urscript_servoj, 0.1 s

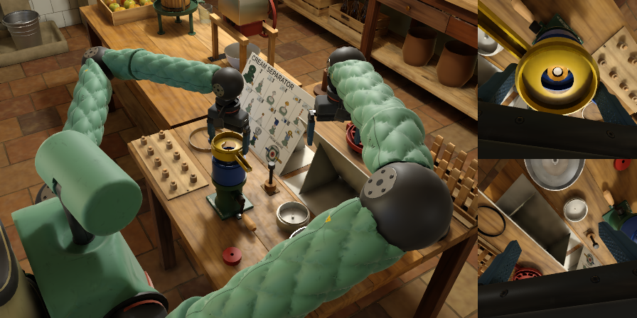R joints 142 23 -123 99 -44 79 -2, 698 -21 392, 0 1 -100, -86 51 0, 110. L joints 111 62 -89 129 110 -98 -84, 556 257 254, 0 0 -100, -45 89 0, 104. Torso joints 468. Base. Camera -12 -659 1112, 42 64 -65, 84 -55 0
servoj([2.4862, 0.4067, -2.1393, 1.7311, -0.7720, 1.3786, -0.0404]) # right
rq_move(0) # right
servoj([1.9290, 1.0802, -1.5481, 2.2592, 1.9126, -1.7184, -1.4657]) # left
rq_move(14) # left
set_torso([0.468])
set_base([0.000, 0.000, 0.0000])

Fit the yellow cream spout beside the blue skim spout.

servoj([1.8988, 1.0889, -1.5570, 2.2760, 1.8794, -1.6985, -1.4642]) # left
rq_move(37) # left
set_base([0.000, 0.000, -0.0001])
